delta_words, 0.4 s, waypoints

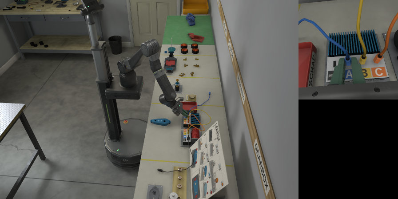R 220 1292 1384, 72 69 -10, -13 -1 -99, 12. Base. Camera 1350, -3 63 78, 100 5 0

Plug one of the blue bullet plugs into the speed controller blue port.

R right 0 tipleft 1 open 15 B500500500
